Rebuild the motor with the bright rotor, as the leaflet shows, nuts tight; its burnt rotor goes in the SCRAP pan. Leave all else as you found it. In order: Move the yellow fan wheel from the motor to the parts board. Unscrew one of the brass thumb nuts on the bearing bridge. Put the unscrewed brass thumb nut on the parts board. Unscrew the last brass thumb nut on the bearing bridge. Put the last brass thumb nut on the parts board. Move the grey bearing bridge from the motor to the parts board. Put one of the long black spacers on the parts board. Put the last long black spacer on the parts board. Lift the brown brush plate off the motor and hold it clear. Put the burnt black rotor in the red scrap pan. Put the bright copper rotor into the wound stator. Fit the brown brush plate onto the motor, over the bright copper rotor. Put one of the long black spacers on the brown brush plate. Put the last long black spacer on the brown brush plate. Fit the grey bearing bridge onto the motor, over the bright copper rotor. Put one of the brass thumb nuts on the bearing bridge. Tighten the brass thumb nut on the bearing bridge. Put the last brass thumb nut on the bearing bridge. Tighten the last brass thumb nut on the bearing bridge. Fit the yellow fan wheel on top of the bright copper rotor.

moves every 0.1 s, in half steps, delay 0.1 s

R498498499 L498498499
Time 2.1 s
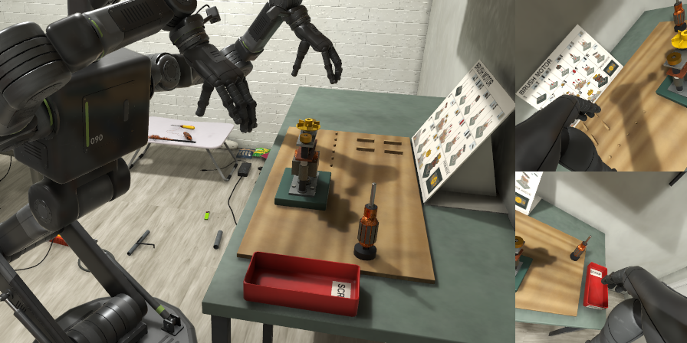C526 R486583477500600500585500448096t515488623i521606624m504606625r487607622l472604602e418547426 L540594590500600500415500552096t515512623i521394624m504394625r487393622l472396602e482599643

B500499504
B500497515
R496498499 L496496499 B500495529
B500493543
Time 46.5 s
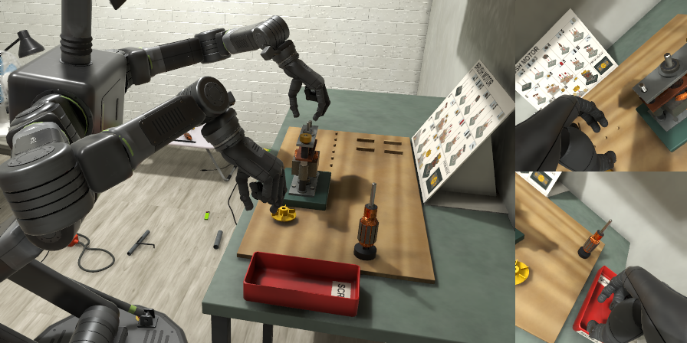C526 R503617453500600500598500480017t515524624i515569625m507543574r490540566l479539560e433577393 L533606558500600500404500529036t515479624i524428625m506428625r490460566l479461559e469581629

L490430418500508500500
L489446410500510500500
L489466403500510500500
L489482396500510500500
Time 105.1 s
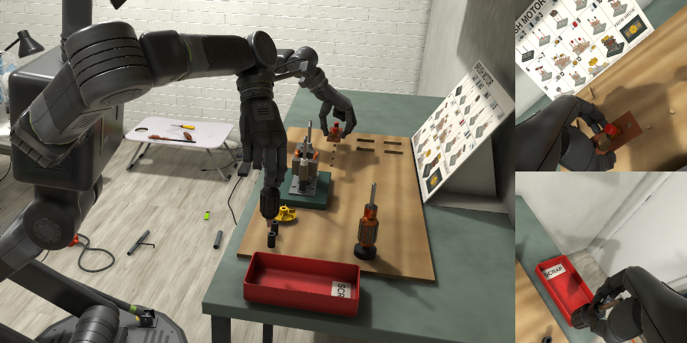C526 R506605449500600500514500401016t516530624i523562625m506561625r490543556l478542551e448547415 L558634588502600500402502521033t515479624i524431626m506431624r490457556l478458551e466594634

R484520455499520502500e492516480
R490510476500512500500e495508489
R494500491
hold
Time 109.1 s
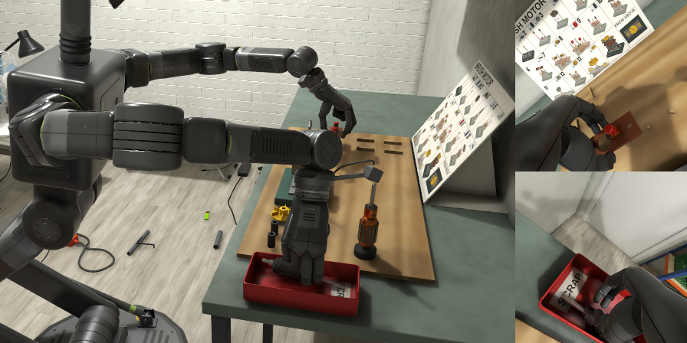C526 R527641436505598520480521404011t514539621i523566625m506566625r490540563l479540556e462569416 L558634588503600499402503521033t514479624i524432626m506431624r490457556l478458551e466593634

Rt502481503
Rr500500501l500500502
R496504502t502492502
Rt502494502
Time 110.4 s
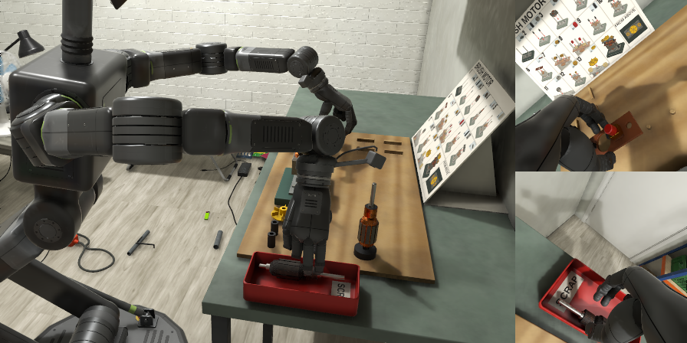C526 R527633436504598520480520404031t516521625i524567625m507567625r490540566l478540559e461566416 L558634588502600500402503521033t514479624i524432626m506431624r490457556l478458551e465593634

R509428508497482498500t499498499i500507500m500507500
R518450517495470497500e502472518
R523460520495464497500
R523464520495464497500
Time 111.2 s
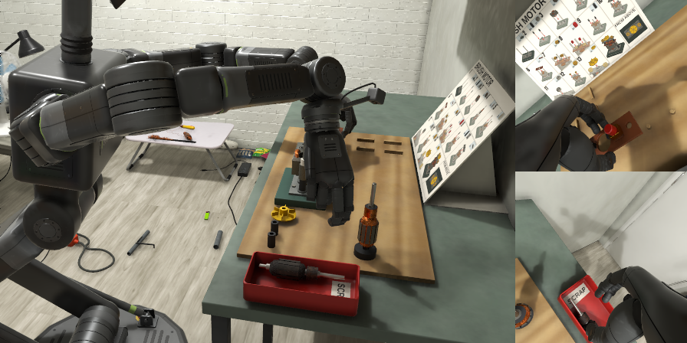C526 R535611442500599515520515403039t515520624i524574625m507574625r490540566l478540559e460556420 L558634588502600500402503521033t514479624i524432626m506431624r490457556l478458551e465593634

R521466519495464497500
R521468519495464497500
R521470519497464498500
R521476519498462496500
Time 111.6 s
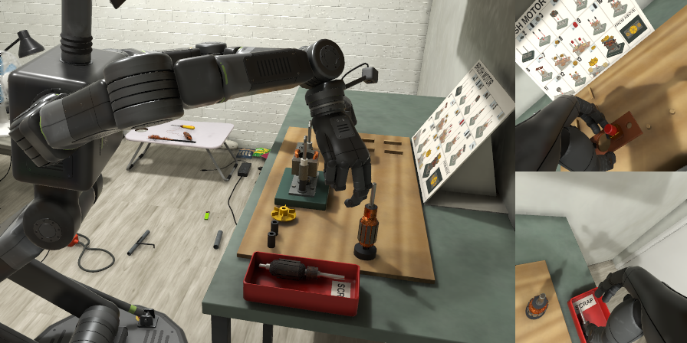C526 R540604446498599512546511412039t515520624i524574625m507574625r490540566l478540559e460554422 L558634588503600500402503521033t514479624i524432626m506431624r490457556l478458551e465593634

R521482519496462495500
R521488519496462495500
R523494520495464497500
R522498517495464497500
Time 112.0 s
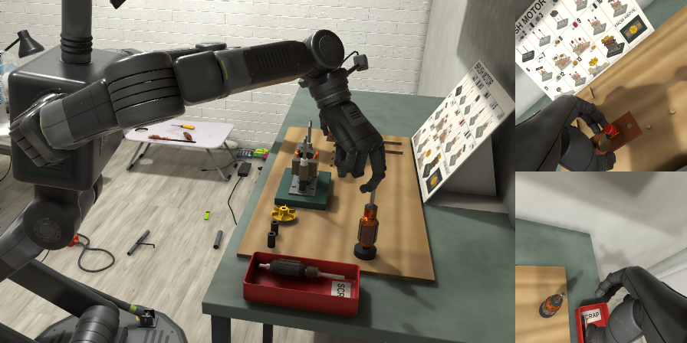C526 R545600450498600508569508428039t515520624i524574625m507574625r490540566l478540559e460554422 L558634588503600500402503521033t514479624i524432626m506431624r490457556l478458551e465593634

R521498519496464495500
R521498519496464495500
R521500519495462497500
R521504519497462498500
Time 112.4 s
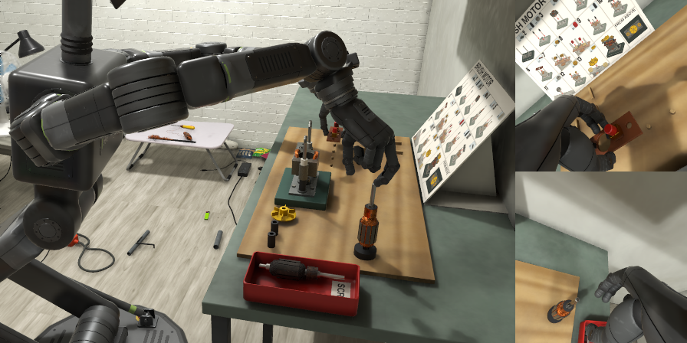C526 R550600454498600504586503449039t515520624i524574625m507574625r490540566l478540559e461556422 L558634588502600500402503521033t514479624i524432626m506431624r490457556l478458551e465593634

R519506518498466496500
R516508516498468496500
R512506511497476498500e505508503
R507502507498486499500e504502505
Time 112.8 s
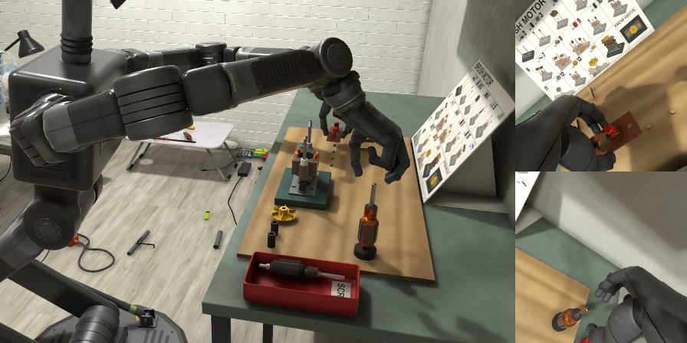C526 R555602458500600501596501473039t515520624i524574625m507574625r490540566l478540559e463559422 L558634588502600500402503521033t514479624i524432626m506431624r490457556l478458551e465593634

R502500504499492497500e503502502
R499496502
R498500499500500500500
R498496499
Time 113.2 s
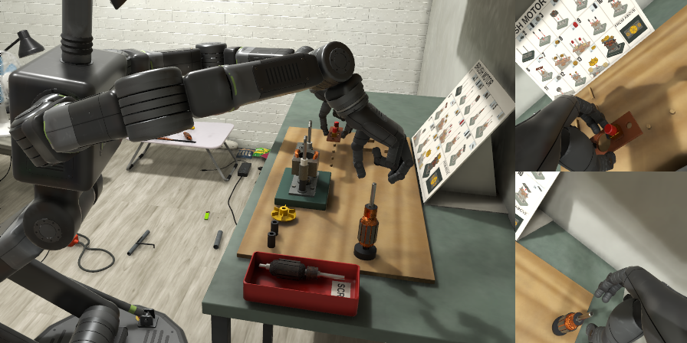C526 R556603459501600500598499480039t515520624i524574625m507574625r490540566l478540559e463559422 L558634588502600500402502521033t514479624i524432626m506431624r490457556l478458551e466593634

R497500501
R496512502
R496526502
R497548501
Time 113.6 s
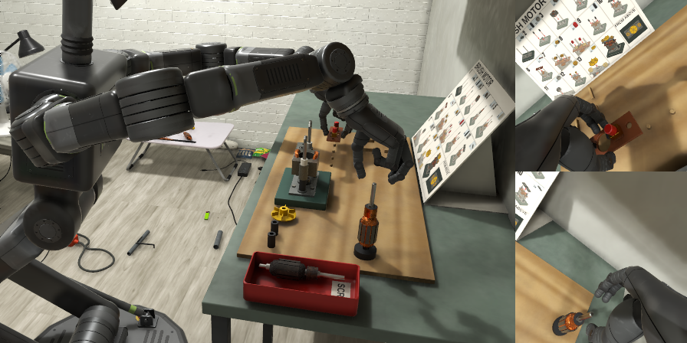C526 R556604459500600500598500480039t515520624i524574625m507574625r490540566l478540559e463559422 L558634588503600500402503521033t514479624i524432626m506431624r490457556l478458551e465593634

R497564498
R497562498502500501500
R498550499
R497534501500500500500
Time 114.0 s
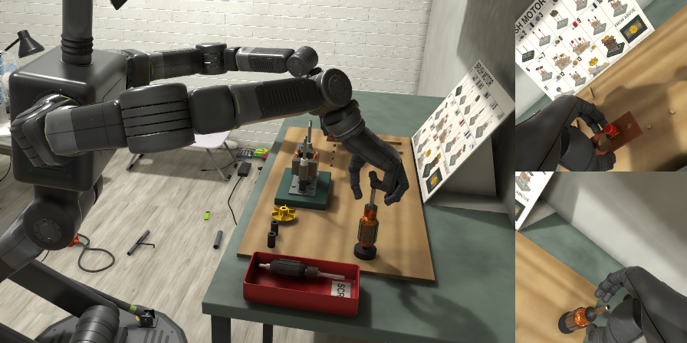C526 R556616459500600500598500480039t515520624i524574625m507574625r490540566l478540559e464564421 L558634588502600500402502521033t514479624i524432626m506431624r490457556l478458551e466593634

R497522501
R497510501
hold
hold
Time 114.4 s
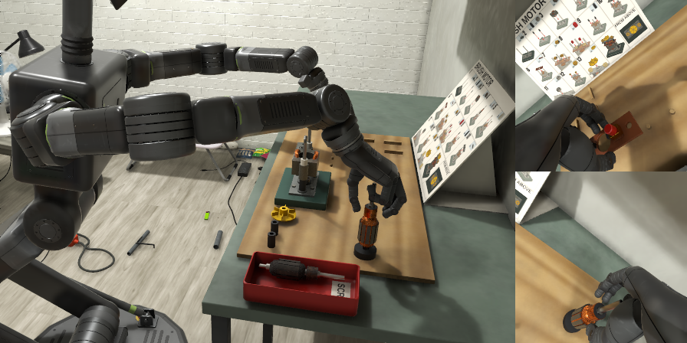C526 R556621459500600500598500480039t515520624i524574625m507574625r490540566l478540559e465567420 L558634588502600500402503521033t514479624i524432626m506431624r490457556l478458551e465593634

Rt500503500i500497500m500497500
Rt500505500i500495500m500495500
Rt500505500i500495500
Rt500504500i500495500m500495500
Rt500503500i500495500m500495500
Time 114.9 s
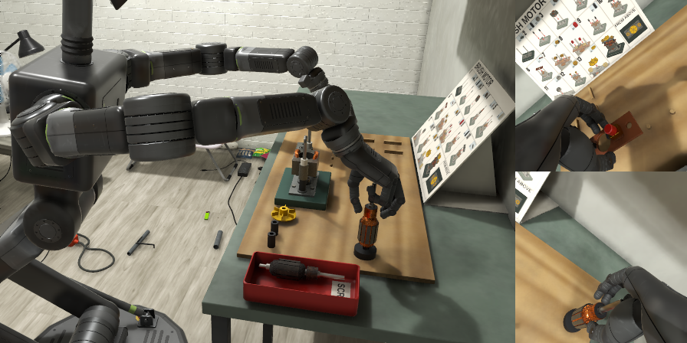C526 R556622459500600500598500480031t515524624i524570625m507570625r490540566l478540559e465567420 L558634588502600500402503521033t514479624i524432626m506431624r490457556l478458551e465593634

Rt500503500i500495500m500495500
Rt500504500i500494500m500495500
Rt500504500i500494500m500495500
Rt500499500i500494500m500495500
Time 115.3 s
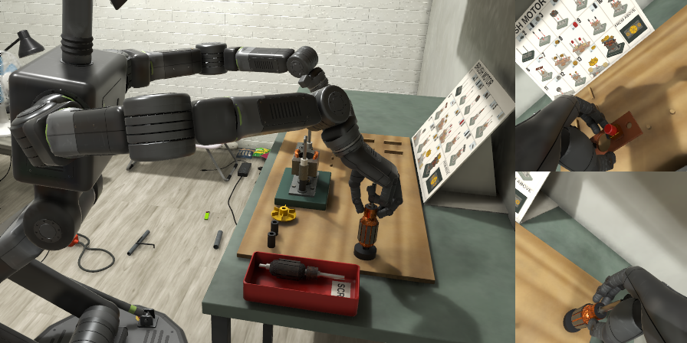C526 R556621459500600500598500480021t515527624i524564626m507564625r490540566l478540559e465567420 L558634588502600500402503521033t514479624i524432626m506431624r490457556l478458551e465593634

Rt500501500i500498500m500499500
Rt501509498i499497499m499497499r500500499
Rt502518495i499495497m499495497r500500497l500500498
Rt502522493i498491496m499491496l501500497
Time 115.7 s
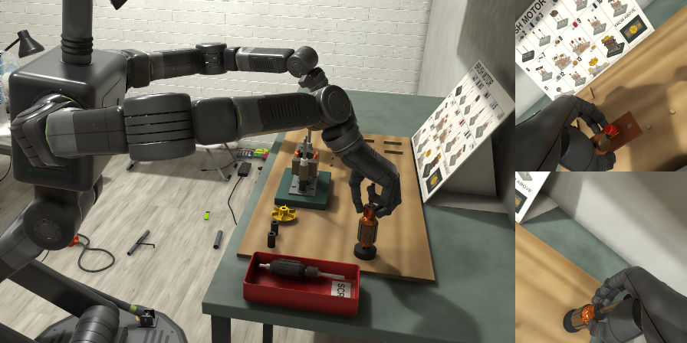C526 R556621459500600500598500480019t515527625i524561626m507562626r490540566l478540559e465566420 L558634588502600500402503521033t514479624i524432626m506431624r490457556l478458551e465593634

Rt501517495i499492497m500493497r500500497
Rt500513497i499492498r500500497l501501498
Rr500500497l501500498
Rr500500497l500500498
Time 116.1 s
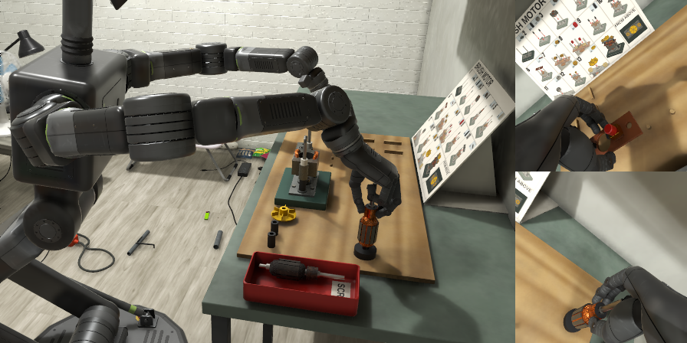C526 R556622459500600500598500480016t515529624i524561625m506562625r490540562l479540556e465567420 L558634588502600500402503521033t514479624i524432626m506431624r490457556l478458551e465593634

R498494499t501514496r500500497l500500498
R498482499
R497466501r500501497l500501498
R493438507t502516495m500492497l500501498
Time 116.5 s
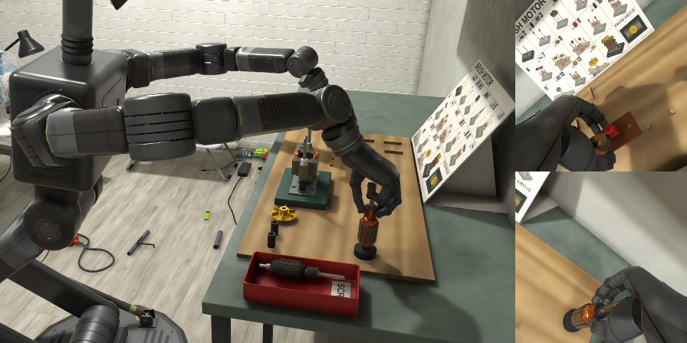C526 R556621459499600500598501480016t515529624i524560625m506562625r490540559l479540553e465566420 L558634588502600500402502521033t514479624i524432626m506431624r490457556l478458551e465593634

R484416516t502518494i498491497m499491496e492462512
R468414536t502520494i498490497m499490496r500501499l500501499
R453426555
R445436564i498490496r500502499
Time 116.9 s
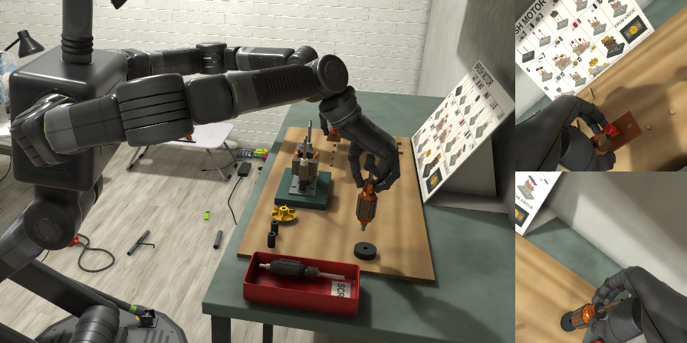C526 R552605464500600500598500480016t515530624i524560626m506562625r490541557l478542551e462558422 L558634588503600500402503521033t514479624i524432626m506431624r490457556l478458551e465593634

R443434566
R443434566
R443436566
R442436564
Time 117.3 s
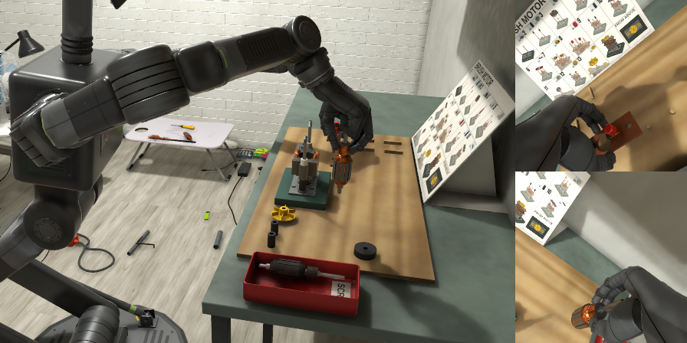C526 R542594476500600500598500480016t515530624i524560625m506562625r490543556l478542551e461551425 L558634588502600500402502521033t514479624i524432626m506431624r490457556l478458551e465593634

R442436564e491456535
R447440561e490458537
R453446555
R464460539
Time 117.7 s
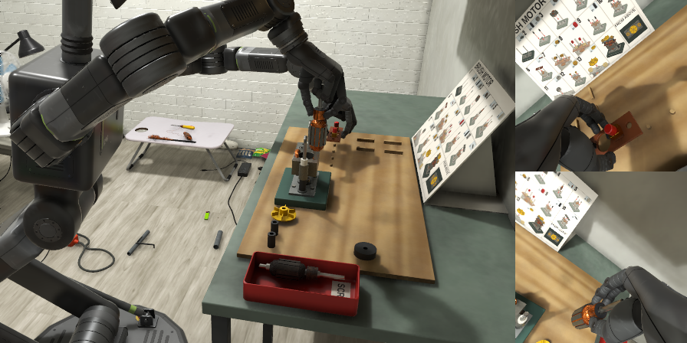C526 R529581492500600500598500480016t515530624i524560625m506562625r490543556l478542551e458541433 L558634588502600500402502521033t514479624i524432626m506431624r490457556l478458551e466593634

R477472523
R487484508
R494492501
hold
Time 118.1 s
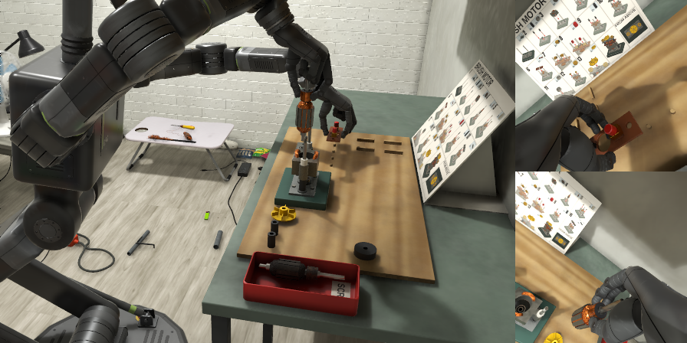C526 R525576497500600500598500480016t515530624i524560625m506562625r490543556l478542551e458539435 L558634588502600499402503521033t514479624i524432626m506431624r490457556l478458551e465593634

hold
hold
hold
hold
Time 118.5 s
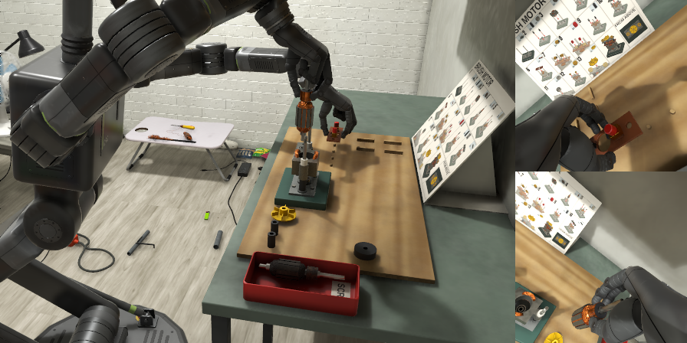C526 R525576497500600500598500480016t515530624i524560625m506562625r490543556l478542551e458539435 L558634588502600500402503521033t514479624i524432626m506431624r490457556l478458551e466593634

R495496497
hold
hold
R498494499
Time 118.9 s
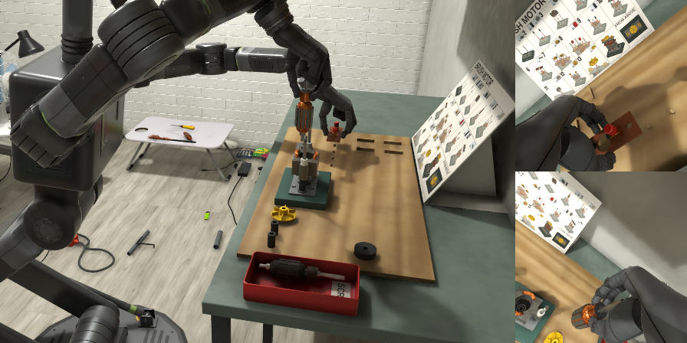C526 R525576496500600500598500480016t515530624i524560625m506562625r490543556l478542551e457539435 L558634588502600500402503521033t514479624i524432626m506431624r490457556l478458551e465593634

hold
R499492512
R504490527
R507490551
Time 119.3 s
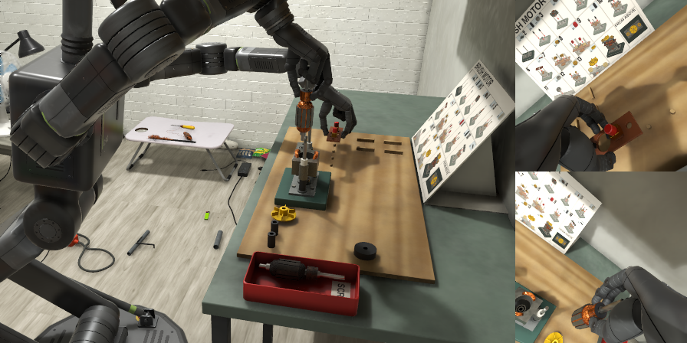C526 R526576497500600500598500480016t515530624i524560625m506562625r490543556l478542551e458539436 L558634588502600500402503521033t514479624i524432626m506431624r490457556l478458551e465593634

R510492570
R512492586
R514498589499500497500
R510522577
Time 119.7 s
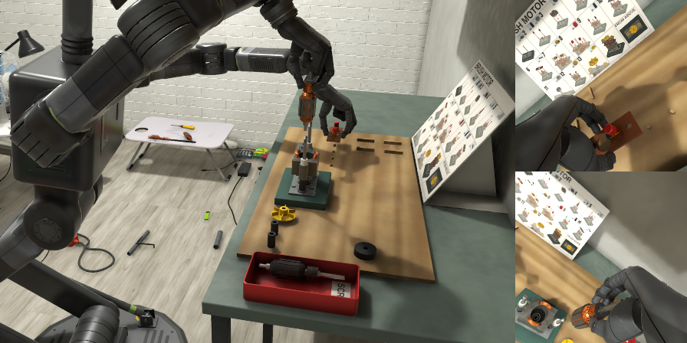C526 R528575511500600500598500480016t515530624i524560625m506562625r490543556l478542551e463538449 L558634588502600500402502521033t514479624i524432626m506431624r490457556l478458551e465593634

R508548556e521514548
R504574527e518520517
R499586504
R498586496
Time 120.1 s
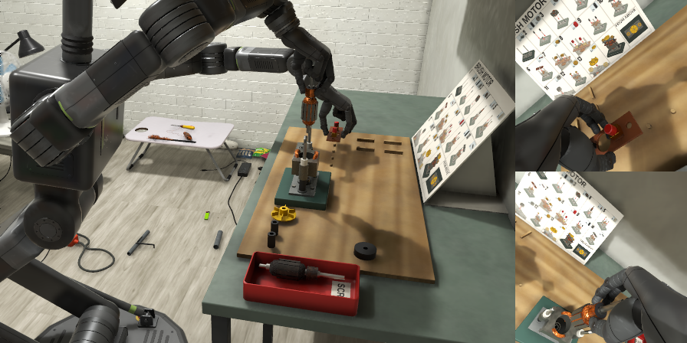C526 R531585524501600500598499480016t515530624i524560625m506562625r490543556l478542551e467540459 L558634588503600499402503521033t514479624i524432626m506431624r490457556l478458551e465593634

R498572496
R497554498
R496532499
R497512498
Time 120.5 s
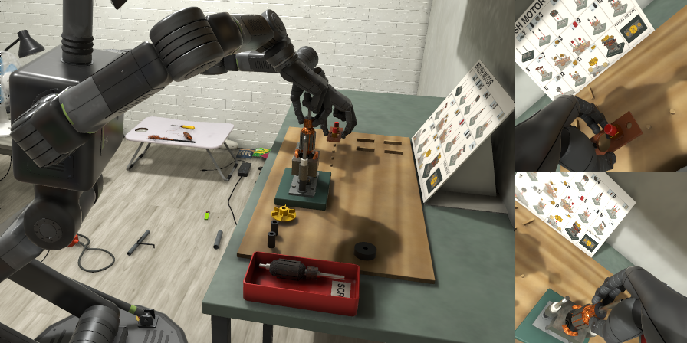C526 R531602524501600500598499480016t515530624i524560625m506562625r490543556l478542551e471546457 L558634588502600500402502521033t514479624i524432626m506431624r490457556l478458551e465593634

R497500498
hold
hold
R497496498
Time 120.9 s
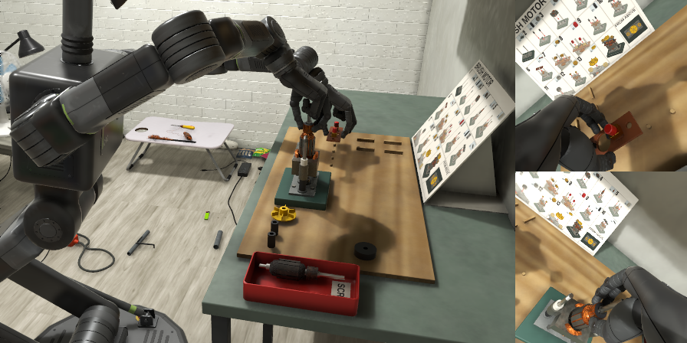C526 R531604524501600500598499480016t515530624i524560625m506562625r490543556l478542551e471547457 L558634588503600499402503521033t514479624i524432626m506431624r490457556l478458551e465593634

R497498498501500498500
R498500499
R498504499
R497506498
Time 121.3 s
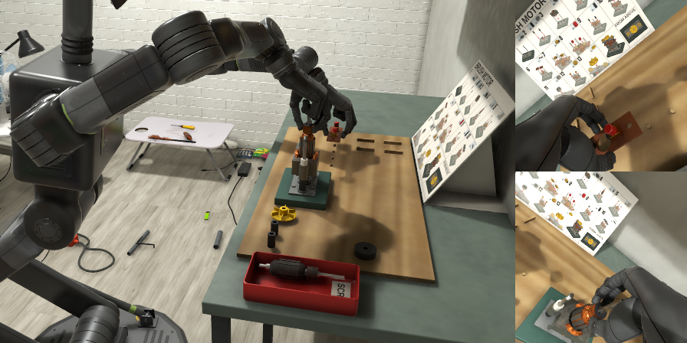C526 R531605524501600500598499480016t515530624i524560625m506562625r490543556l478542551e471547457 L558634588502600499402503521033t514479624i524432626m506431624r490457556l478458551e465593634

R497506498
R497506498
R497506498
R497506498m500490495
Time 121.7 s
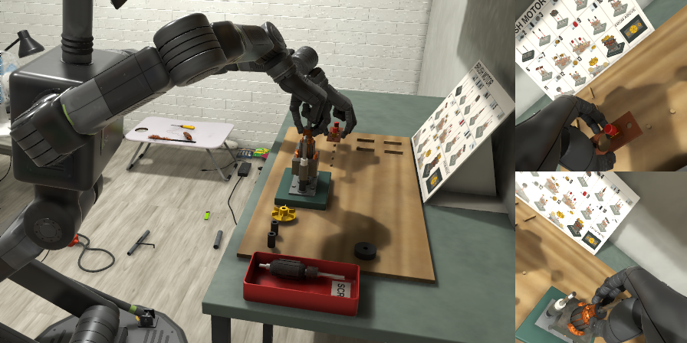C526 R531607524501600500598499480016t515530624i524560625m506562625r490543556l478542551e472548457 L558634588502600499402503521033t514479624i524432626m506431624r490457556l478458551e465593634

R498506499
R498506499
R498506496
R498506496
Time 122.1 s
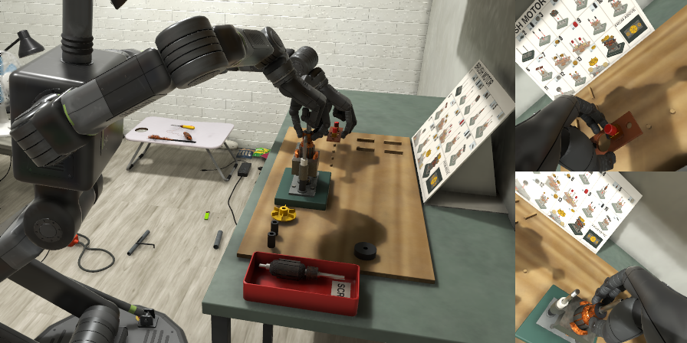C526 R531610524501600500598499480016t515530624i524560625m506561625r490543556l478542551e473549457 L558634588502600499402503521033t514479624i524432626m506431624r490457556l478458551e465593634

R498506496
R497508498
R496508499
R498506499
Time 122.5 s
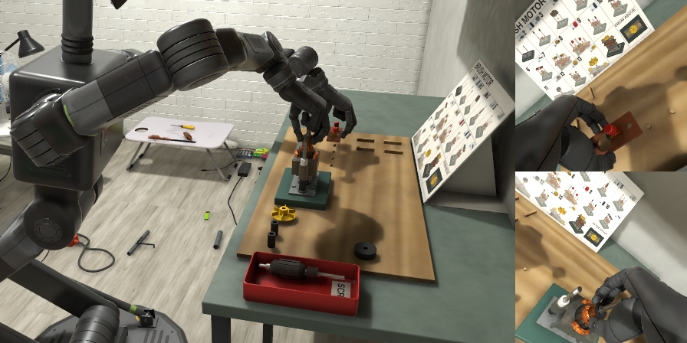C526 R531612524501600500598499480016t515530624i524560625m506561625r490543556l478542551e473550457 L558634588502600499402503521033t514479624i524432626m506431624r490457556l478458551e465593634

R498506499
R497506498
R497506498
hold
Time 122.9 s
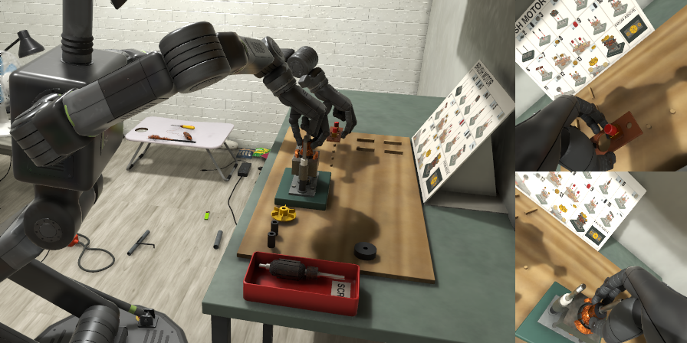C526 R531615524501600500598499480016t515530624i524560625m506561625r490543556l478542551e474551457 L558634588502600499402503521033t514479624i524432626m506431624r490457556l478458551e465593634

hold
hold
R497498498t502511497i498494499m500494498
Rt500501500i500499500m500499500
Rt500499500i500501500m500501500
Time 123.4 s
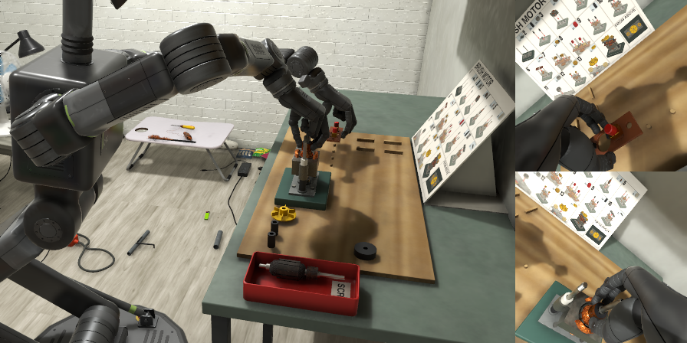C526 R531616524501600500598499480016t515530624i524560625m506562625r490543556l478542551e474551457 L558634588502600499402503521033t514479624i524432626m506431624r490457556l478458551e465593634

Rt500499500i500501500m500502500
Rt500499500i500502500m500502500
Rt500498500i500503500m500502500
Rt500493499i500510499m500508499r500498502l500499501
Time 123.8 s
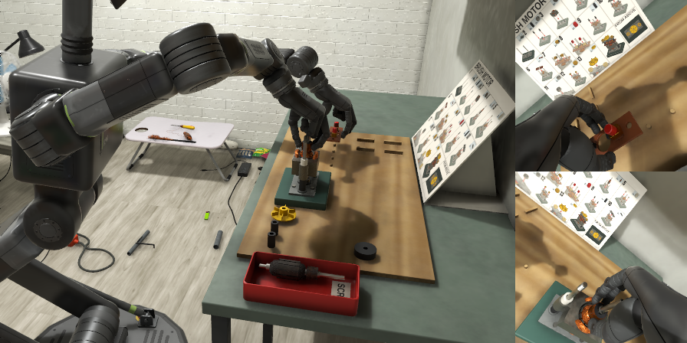C526 R531616524501600500598499480021t515527625i524562626m506564626r490543556l478542551e474551457 L558634588502600499402503521033t514479624i524432626m506431624r490457556l478458551e466593634

Rt500491500i500512500m500510500r500498506l501498505
Rt500494500i500509500m500508500r500500505l500499503
Rr500499503l501499505
Rr500500502l500499504
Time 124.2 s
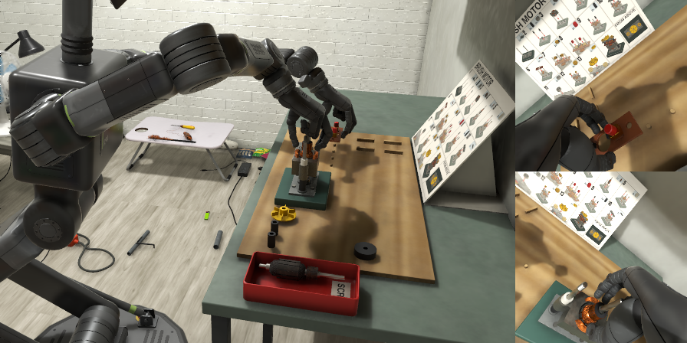C526 R531616524501600500598499480038t515520624i524573625m506573625r490541561l478540555e474551457 L558634588502600499402503521033t514479624i524432626m506431624r490457556l478458551e466593634

hold
Rr500500502
Rr500500502l501500501
hold
Rr500500502
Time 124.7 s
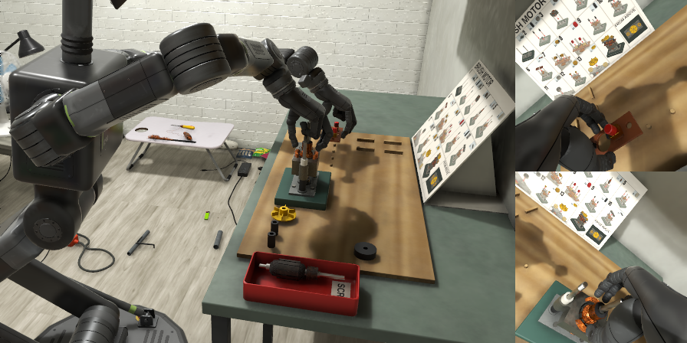C526 R531616524501600500598499480040t515519624i524574625m506574625r490541564l479539559e474551457 L558634588502600499402503521033t514479624i524432626m506431624r490457556l478458551e466593634

R498490499 L497492493
R498474499 L493482486
R498454499 L486466471
R498434496e483472500 L480448455
R496422492 L476436440503500499500
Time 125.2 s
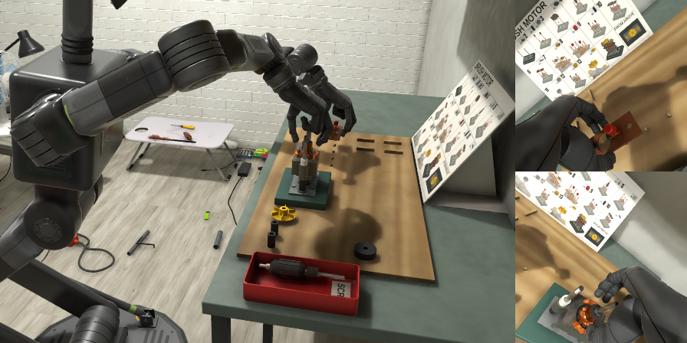C526 R531611524501600500598499480040t515519624i524574625m506574625r491541565l479539559e473549457 L557631585503600499402503520033t514479624i524432626m506431624r490457556l478458551e466592634

R492416483 L473426433t501481496i499509498m501508497
R484432460 L471424432503500499500t501479495i498510498m501509497
R473464426 L471424429503500499500t501477494i498511497m500510496e521460469
R465494402 L470426427e522458464
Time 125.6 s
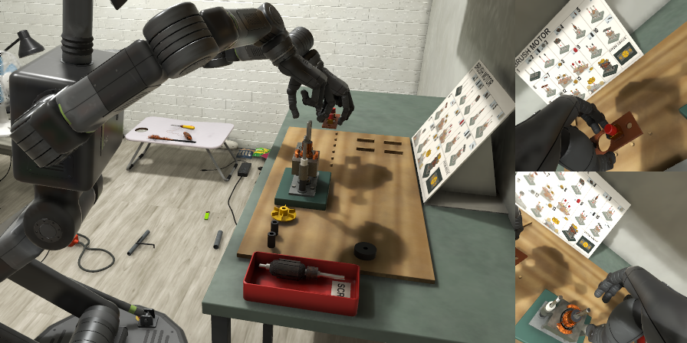C526 R529596521502600500598499480040t515519624i524574625m506574625r491541566l479539559e468543454 L552617573503600501402503521033t514479624i524432626m507431624r490457556l478458551e469586629

R463512395 L470428427503500499500t502477494e523458460
R463526398 L468434423e522462457
R465540406 L466444419e524464451
R467550410 L463456412503500499500e523464445
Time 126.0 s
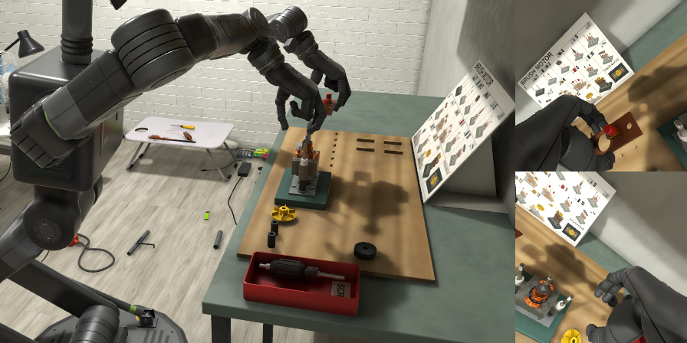C526 R522597500502600500598498480040t515519624i524574625m506574625r491541566l479539559e461544433 L545602557504600503402503521032t514479624i523432626m506431624r490457556l478458551e473577622

R469556411499500502500 L462470406
R467558413 L460478403503500499500
R466562414501500503500 L459484404503498499500
R470558417 L464494415
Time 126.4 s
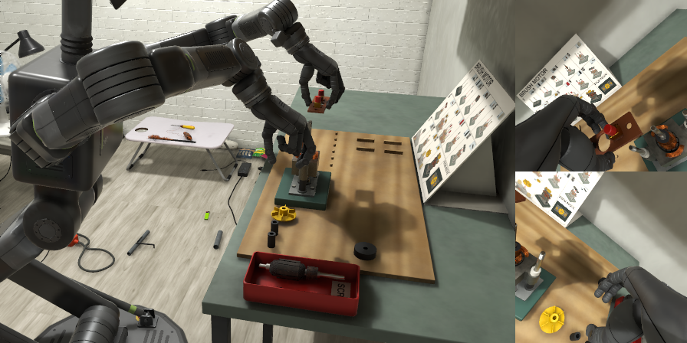C526 R515609481501600500598499480040t515519624i524574625m506574625r491541566l479539559e452552416 L537596538504600504402503520032t514479624i523432626m506431624r490457556l478458551e478571609

R470554419e449546436 L473520433
R475544434 L481540460
R482530456 L490540486500500500500e506512492
R487518477 L497528501t503479495i499509498m500509497
